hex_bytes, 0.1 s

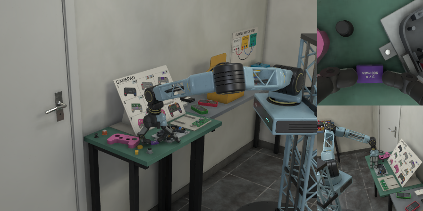R -18 875 1889, -3 99 17, 95 -3 32, 34, tips 0 -30 158, 30 118 162, 0 28 160, -30 120 161. Camera 1683, 0 34 94, 100 -1 0

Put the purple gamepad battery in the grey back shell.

8078017D9800800800CE78008008008007EC81280080080080080D7F6
